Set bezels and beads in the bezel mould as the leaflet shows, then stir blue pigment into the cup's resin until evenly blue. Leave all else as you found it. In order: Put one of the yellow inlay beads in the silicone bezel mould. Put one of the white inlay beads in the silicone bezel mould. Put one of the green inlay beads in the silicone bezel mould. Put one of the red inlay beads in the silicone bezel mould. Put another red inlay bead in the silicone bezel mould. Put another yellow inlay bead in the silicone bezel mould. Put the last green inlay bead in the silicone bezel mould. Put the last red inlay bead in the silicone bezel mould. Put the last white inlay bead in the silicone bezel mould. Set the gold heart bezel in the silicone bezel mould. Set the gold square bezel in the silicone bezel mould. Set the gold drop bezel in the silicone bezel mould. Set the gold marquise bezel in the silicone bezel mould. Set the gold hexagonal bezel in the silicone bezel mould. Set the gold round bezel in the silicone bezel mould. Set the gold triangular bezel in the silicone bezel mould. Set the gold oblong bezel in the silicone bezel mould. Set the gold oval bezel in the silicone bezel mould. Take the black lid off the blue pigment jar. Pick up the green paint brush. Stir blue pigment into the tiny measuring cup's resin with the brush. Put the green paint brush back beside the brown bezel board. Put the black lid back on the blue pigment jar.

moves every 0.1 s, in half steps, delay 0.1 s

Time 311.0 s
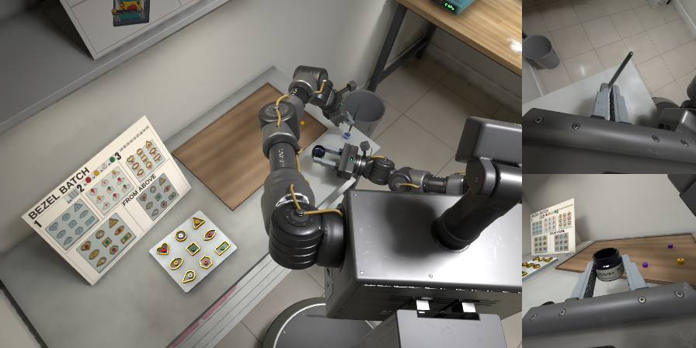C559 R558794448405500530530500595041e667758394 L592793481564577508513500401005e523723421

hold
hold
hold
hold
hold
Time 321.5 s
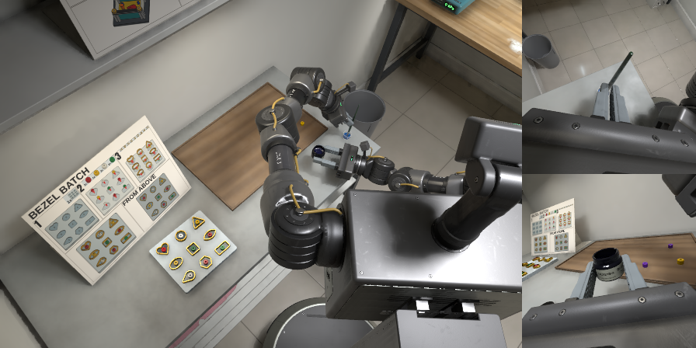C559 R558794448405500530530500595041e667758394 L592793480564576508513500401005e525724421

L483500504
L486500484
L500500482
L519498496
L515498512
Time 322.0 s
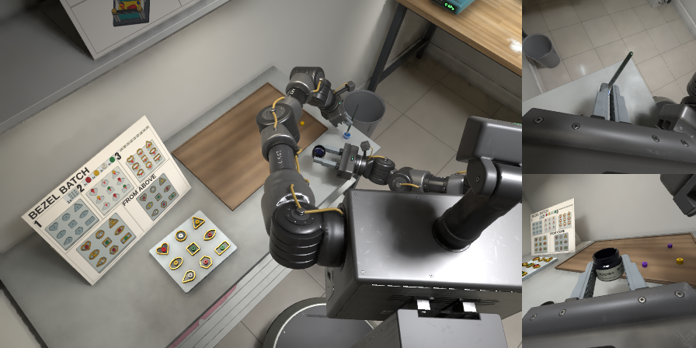C559 R557794448405500530530500595041e667758394 L591793480564576508513500401005e523725420

L498500520
L483502504
L484500484
L500498482
L519498494
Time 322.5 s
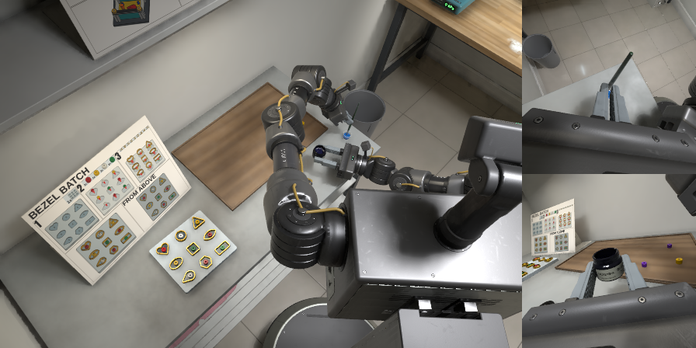C559 R558794448405500530530500595041e667758394 L590794480564577508513500401005e521725420

L517498514
L500500520
L483500504
L484500484
L498498482
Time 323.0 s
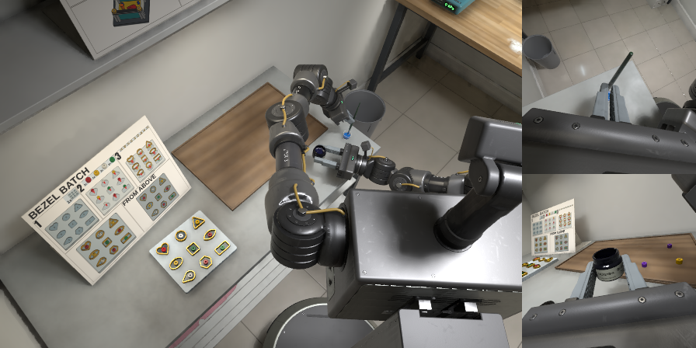C559 R559794448405500530530500595041e667758394 L591794482563577508513500401005e523725420

L519498494
L517498512
L500500520
L483502504
L484500484
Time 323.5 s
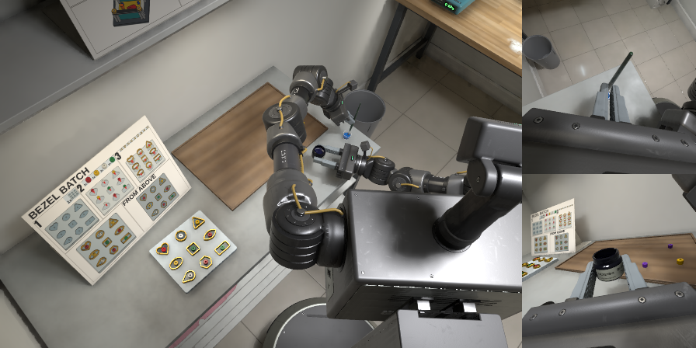C559 R559794448405500530530500595041e667758394 L592793482564577508513500401005e526723421

L500498482
L519498496
L517498512
L500500520
L483500504
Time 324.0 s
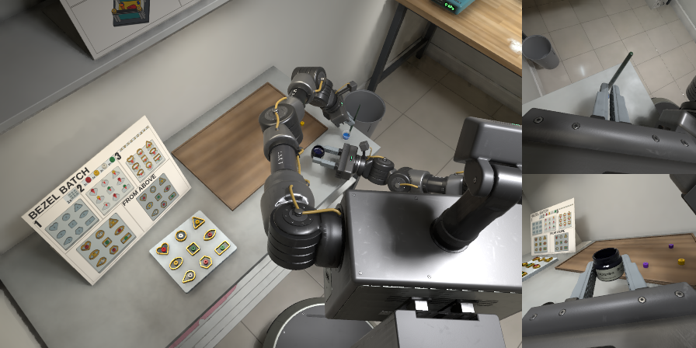C559 R558794448405500530530500595041e667758394 L592793482564577508513500401005e527723421

L482500484
L498500482
L519500494
L517498512
L500500520
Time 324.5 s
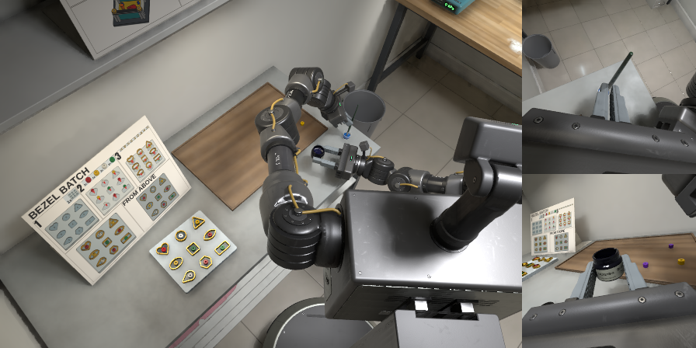C559 R557794448405500530530500595041e667758394 L592793480564576508513500401005e525725420

L483500506
L484500484
L500498482
L519498494
L517500512
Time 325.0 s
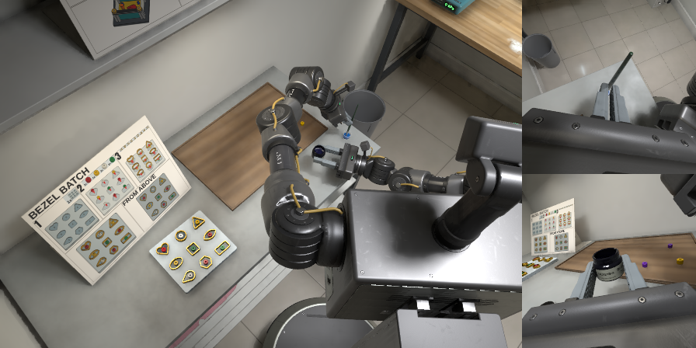C559 R557794448405500530530500595041e667758394 L591793480564576509513500401005e523726420

L498500520
L483500504
L482500484
L500500482
L519498496
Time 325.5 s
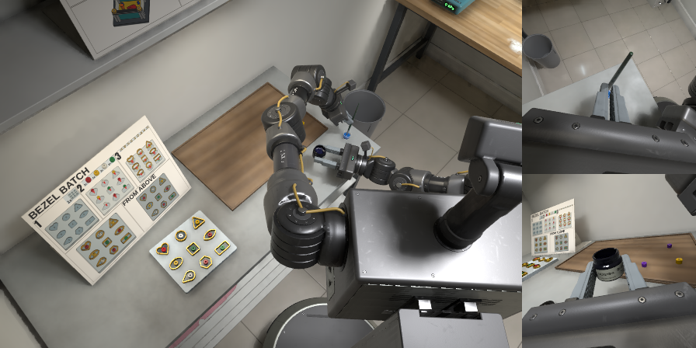C559 R558794448405500530530500595041e667758394 L590794480564577508513500401005e522726420

L519498512
L498500520
L483500504
L482500484
L500500482
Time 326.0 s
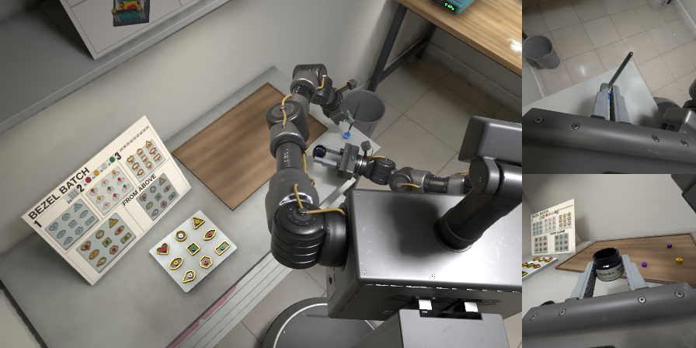C559 R559794448405500530530500595041e667758394 L591794482563577508513500401005e523725420

L519498494
L517500512
L498500520
L485500504
L482500484e463528490
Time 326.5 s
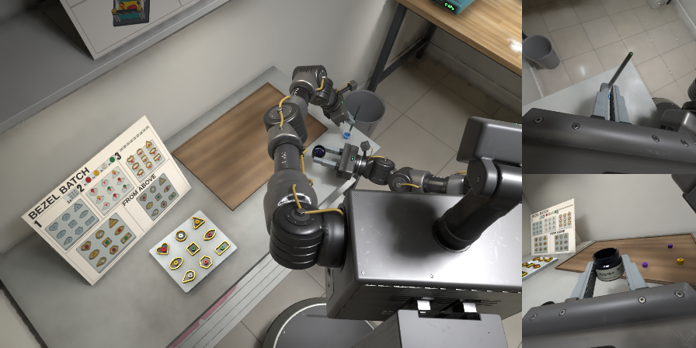C559 R559794448405500530530500595041e667758394 L592793482564577508513500401005e526724421

L500500482e477526489
L519498496
L517498514
L498500520
L483500504
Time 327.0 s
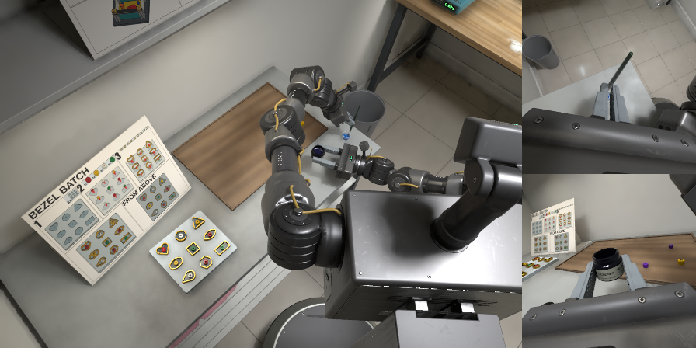C559 R558794448405500530530500595041e667758394 L592793482564577508513500401005e528724421

L484500482
L500500482
L517498496
L517498514
L500500520
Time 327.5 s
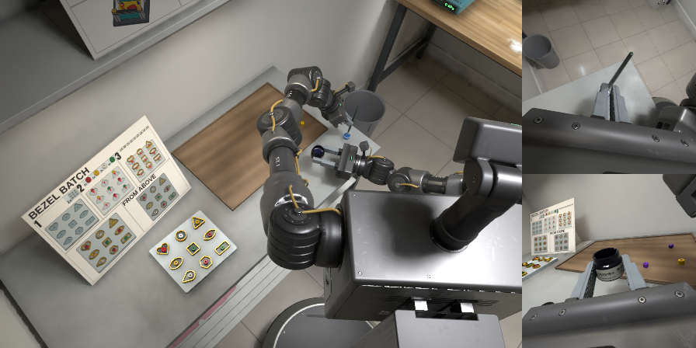C559 R557794448405500530530500595041e667758394 L592793480564576508513500401005e526725420

L483500504
L482500484
L494500483
L510498497
L518498504
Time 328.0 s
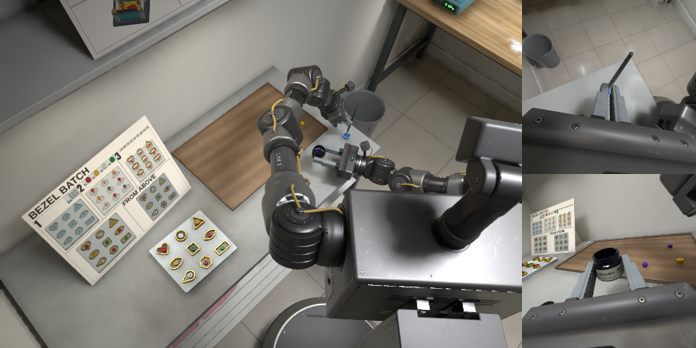C559 R557794448405500530530500595041e667758394 L590793480564576508513500401005e524727420

L514500504
hold
hold
hold
hold
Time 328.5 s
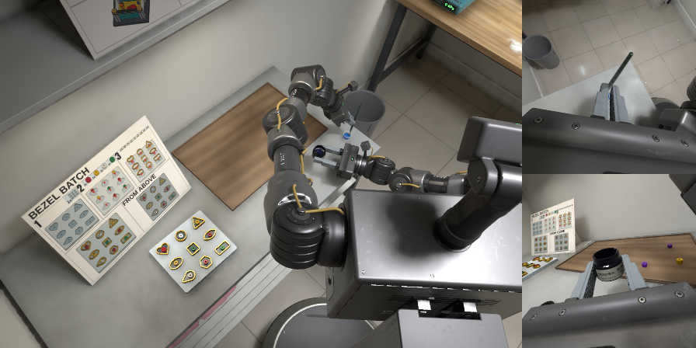C559 R558794448405500530530500595041e667758394 L592793481564577508513500401005e526726420

hold
hold
hold
hold
hold
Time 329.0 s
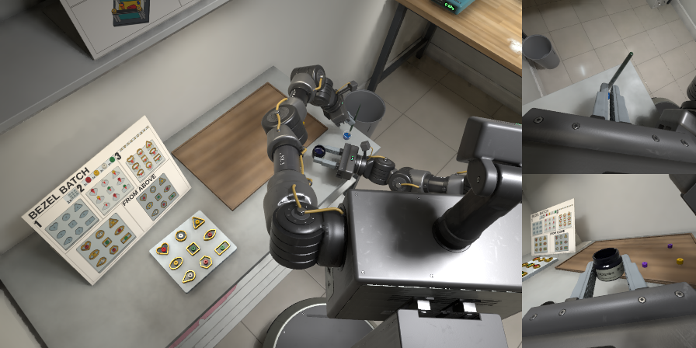C559 R558794448405500530530500595041e667758394 L592793481564577508513500401005e526726420

L498500504
L493500505
L491500493
L490498481
L504500484
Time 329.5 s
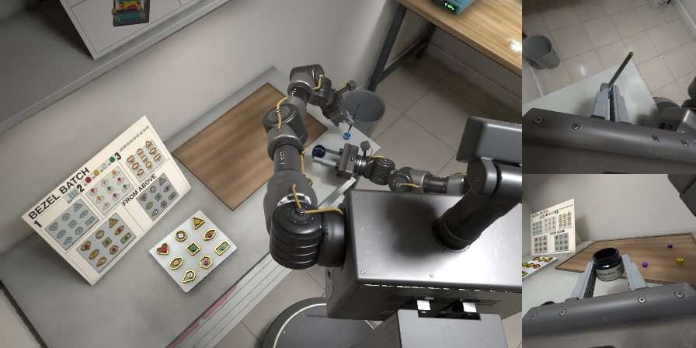C559 R558794448405500530530500595041e667758394 L591794480563577508513500401005e523727419

L518498498
L515500514
L496500520
L485500504
L484500482
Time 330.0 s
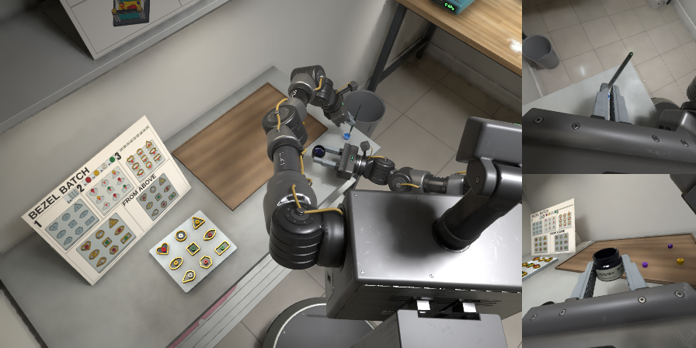C559 R558794448405500530530500595041e667758394 L592794482564577508513500401005e526725420

L500498482
L519498494
L517498514
L498502520
L483500504
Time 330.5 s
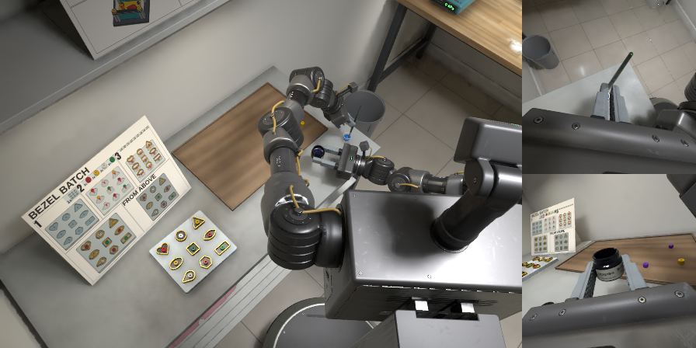C559 R558794448405500530530500595041e667758394 L593793481564577508513500401005e527725420

L484500482
L500498482
L519498496
L517500514
L498500520
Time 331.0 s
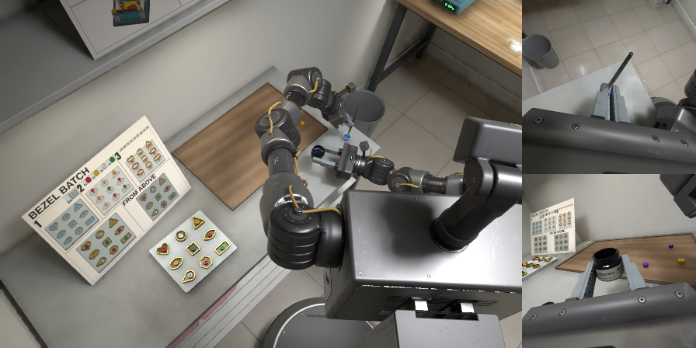C559 R557794448405500530530500595041e667758394 L592793479564576508513500401005e525727420

L483500504
L484500482
L500500482
L519498494
L517498514
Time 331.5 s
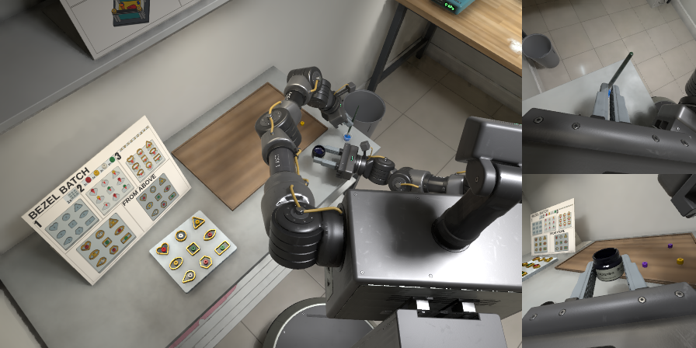C559 R557794448405500530530500595041e667758394 L591794479564576509513500401005e523728419

L498500520
L483500504
L482500482
L500498482
L519498496
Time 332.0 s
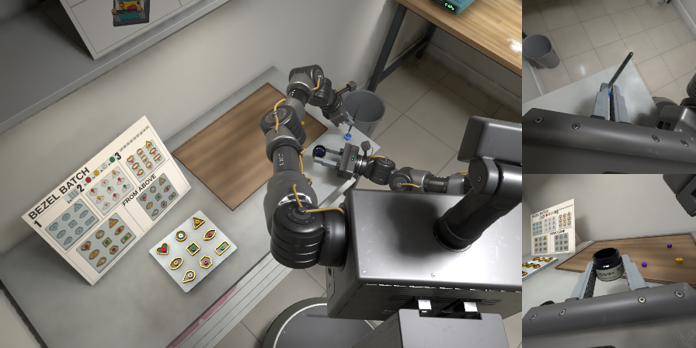C559 R558794448405500530530500595041e667758394 L590794479564577509513500401005e522729419

L519500512
L500502520
L483500504
L482500484
L500498482
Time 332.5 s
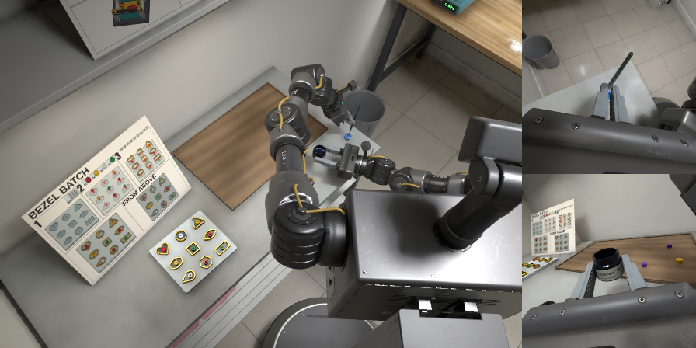C559 R559794448405500530530500595041e667758394 L591794481563577508513500401005e523728419

L519498496
L517500512
L498502520
L483500504
L482498484e465528488
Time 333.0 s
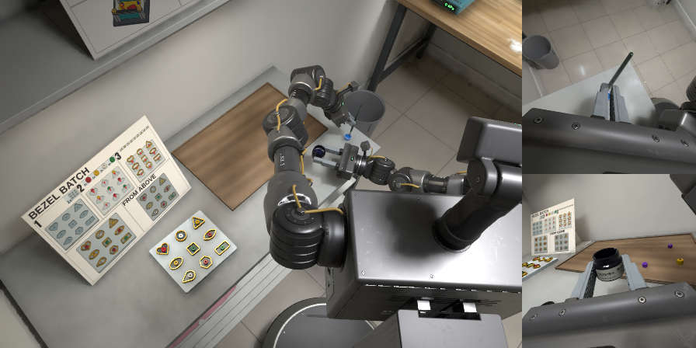C559 R559794448405500530530500595041e667758394 L592794482564577508513500401005e526726420

L500498482
L519498496
L517500514
L498500520
L483500504
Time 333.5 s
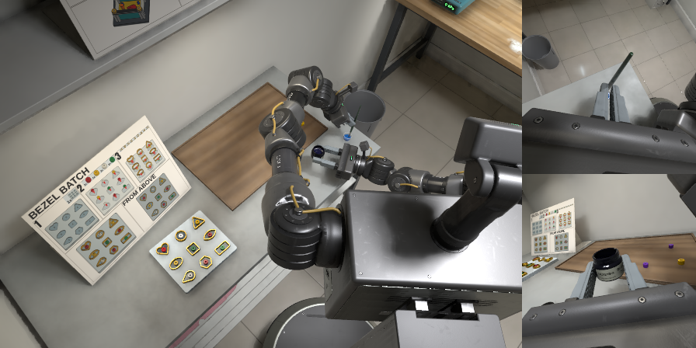C559 R558794448405500530530500595041e667758394 L593794481564577508513500401005e528726420

L484500482
L500500480
L517498496
L517498514
L500500520
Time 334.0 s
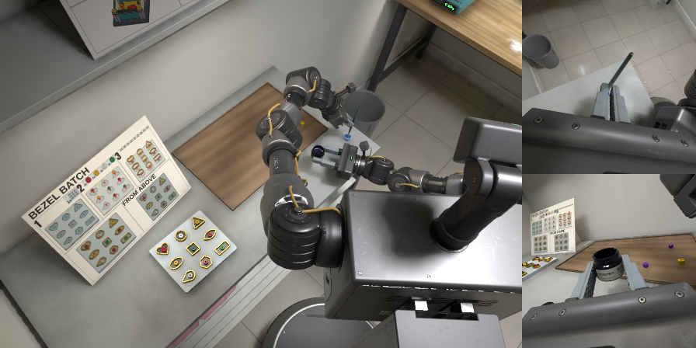C559 R557794448405500530530500595041e667758394 L592793479564576508513500401005e526728419

L483500504
L484500484
L498500482
L519498496
L517498512
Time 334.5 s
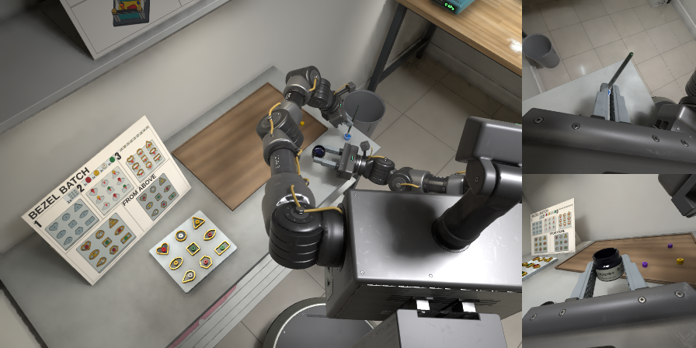C559 R557794448405500530530500595041e667758394 L591793479564576509513500401005e524729419

L500500520
L483502504
L484498484
L498500480
L517498494
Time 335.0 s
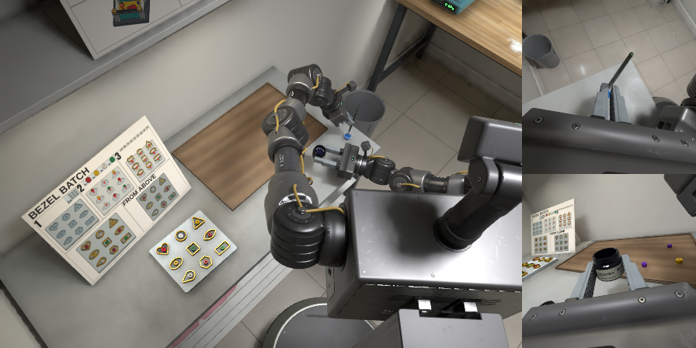C559 R558794448405500530530500595041e667758394 L591793480564577509513500401005e523730418

L517498514
L500500522
L483502504
L484500482
L498500482
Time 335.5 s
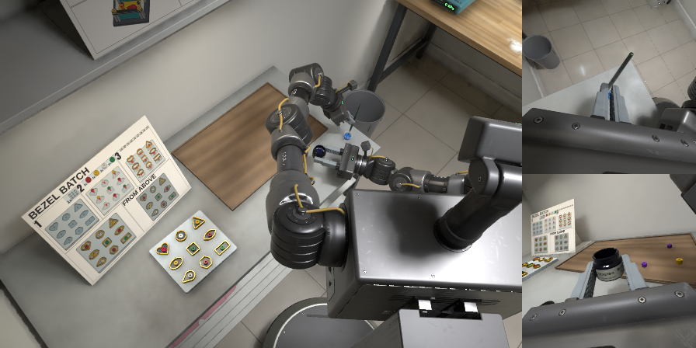C559 R559794448405500530530500595041e667758394 L591794481563577508513500401005e524728419

L517498494
L517498508
L503498512
L491492509
L490484497
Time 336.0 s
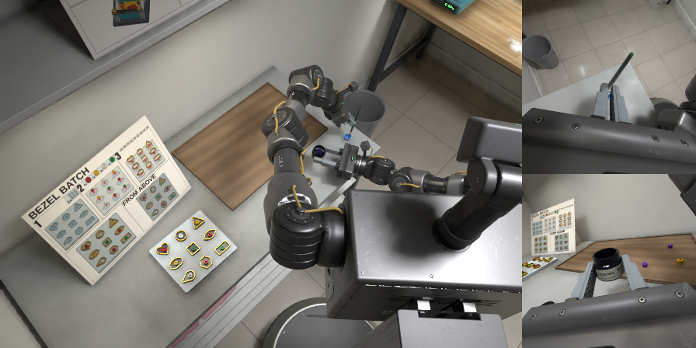C559 R559794448405500530530500595041e667758394 L593793481564577508513500401005e526727420

L494474495
L498470496
L504478498
hold
L500498500
